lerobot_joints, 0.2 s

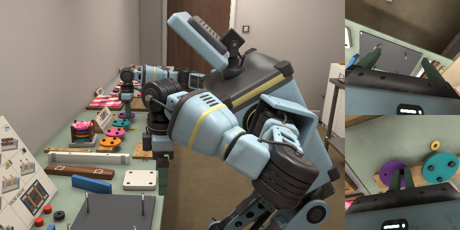R joints 106 71 -70 75 84 -95 11, 514 -569 51, -1 0 -100, 14 99 0, 12. L joints 136 76 -80 118 106 -110 45, 401 384 203, 0 0 -100, 0 100 0, 110. Torso joints 353. Base. Camera 448 1102 604, -10 -94 -32, -100 10 2
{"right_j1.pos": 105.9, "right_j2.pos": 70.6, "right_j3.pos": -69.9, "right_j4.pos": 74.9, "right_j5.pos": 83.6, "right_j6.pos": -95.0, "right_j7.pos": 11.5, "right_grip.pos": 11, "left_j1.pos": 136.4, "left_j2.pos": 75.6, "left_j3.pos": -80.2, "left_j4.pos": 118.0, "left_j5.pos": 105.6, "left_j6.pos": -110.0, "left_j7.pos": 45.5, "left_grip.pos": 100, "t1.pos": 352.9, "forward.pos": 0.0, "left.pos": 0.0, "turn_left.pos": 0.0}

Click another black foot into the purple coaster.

{"right_j1.pos": 106.0, "right_j2.pos": 70.6, "right_j3.pos": -69.9, "right_j4.pos": 75.0, "right_j5.pos": 83.6, "right_j6.pos": -95.1, "right_j7.pos": 11.5, "right_grip.pos": 22, "left_j1.pos": 136.4, "left_j2.pos": 75.6, "left_j3.pos": -80.2, "left_j4.pos": 118.0, "left_j5.pos": 105.6, "left_j6.pos": -110.0, "left_j7.pos": 45.4, "left_grip.pos": 100, "t1.pos": 353.0, "forward.pos": -0.2, "left.pos": -0.1, "turn_left.pos": 0.0}
